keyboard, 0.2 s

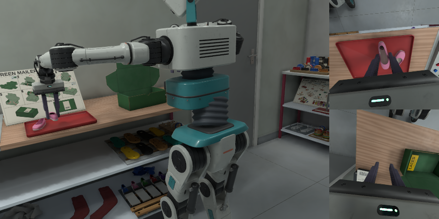R 58 221 1668, -3 100 4, -83 0 -56, 40. L -556 334 1164, -8 99 11, -83 -1 -56, 35. Base. Camera 1253, -2 28 96, 100 6 0

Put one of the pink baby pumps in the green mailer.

L> r18 x2
